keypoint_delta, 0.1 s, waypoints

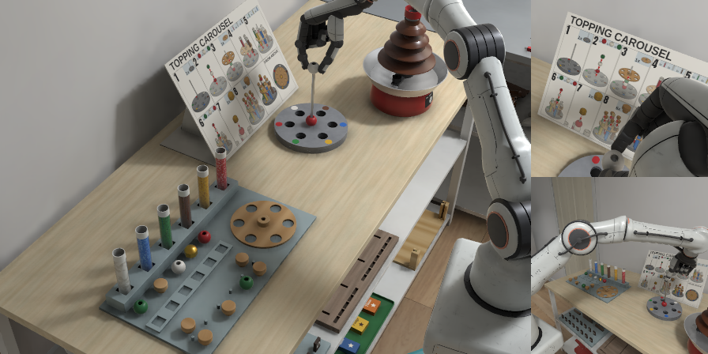R 129 1078 1683, -16 93 -33, -90 0 43, 11, tips 23 44 177, 23 88 178, 9 64 89, -14 61 80, -31 59 72. Base. Camera 1290, 0 66 76, 100 0 0

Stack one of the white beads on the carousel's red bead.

R499554500493499504512500495t501517496i502484495m500499500r500500501l501500500 B500500500
